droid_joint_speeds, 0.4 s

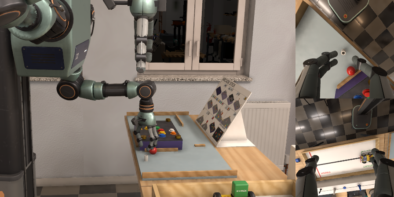R joints 28 98 125 -67 109 127, 330 -400 534, 0 0 -100, 0 100 0, 126, tips 0 -75 146, 12 74 147, -12 74 147. L joints -17 23 114 21 -95 -33, 327 323 79, 0 1 -100, -74 67 0, 35, tips 0 27 146, 12 -25 147, -12 -25 147. Torso joints 906. Base. Camera 357 -1232 649, -2 97 -23, 100 2 2

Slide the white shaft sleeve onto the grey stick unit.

[0.00, -0.01, 0.00, 0.00, 0.01, 0.00, 0.00, 0.000, 0.000, 0.000, 0.000, 0.000, 0.000, 0.000, 0.000, 0.000, 0.03, -0.12, -0.30, -0.10, 0.23, -0.14, 0.84, 0.000, -0.024, 0.002, 0.000, 0.021, 0.000, 0.000, 0.021, 0.000, 0.000, 0.000, 0.000, 0.000]
